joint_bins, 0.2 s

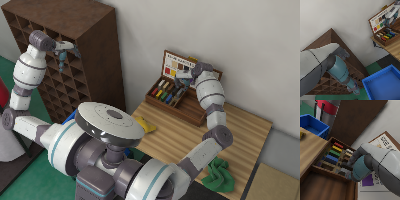R joints 92 14 -62 60 88 -70 -46, 867 79 124, 2 3 -100, 14 99 3, 26, tips 21 33 154, 30 79 155, 5 79 154. L joints 22 66 47 116 76 -104 9, 481 610 391, 0 0 -100, -100 0 0, 119, tips 21 14 152, 30 -130 154, 6 -130 154. Torso joints 486. Base. Camera -326 -427 1524, 54 34 -77, 52 -85 -1

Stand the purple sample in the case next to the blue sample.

127 140 125 149 121 135 157 47 128 129 128 128 128 128 129 127 128 128 128 127 128 128 128 128 255 128 128 128 128 128 128 128 128 128 128 128 128 128
